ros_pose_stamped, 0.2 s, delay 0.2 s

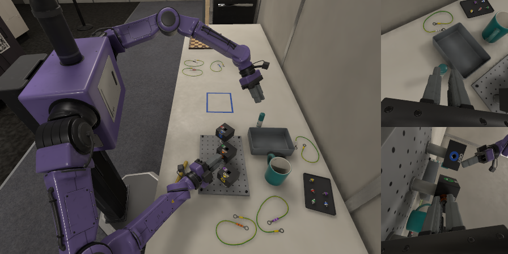R 490 -157 83, 82 57 0, -27 38 88, 11. L 726 82 168, 38 -52 -76, -81 -58 -1, 17. Base. Camera 346 -591 756, 6 68 -73, 99 -12 -3
right_pose: {position: {x: 0.4901, y: -0.1567, z: 0.0827}, orientation: {x: 0.166, y: 0.687, z: 0.529, w: 0.469}}
right_gripper: {position: 0.0110}
left_pose: {position: {x: 0.7255, y: 0.0821, z: 0.1683}, orientation: {x: 0.834, y: -0.431, z: 0.307, w: 0.155}}
left_gripper: {position: 0.0170}
base: {forward: 0.0000, left: 0.0000, turn_left: 0.000}

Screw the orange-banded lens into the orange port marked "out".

right_pose: {position: {x: 0.4899, y: -0.1548, z: 0.0825}, orientation: {x: 0.398, y: 0.585, z: 0.660, w: 0.253}}
right_gripper: {position: 0.0080}
left_pose: {position: {x: 0.7260, y: 0.0823, z: 0.1681}, orientation: {x: 0.834, y: -0.431, z: 0.307, w: 0.155}}
base: {forward: -0.0001, left: 0.0000, turn_left: 0.000}
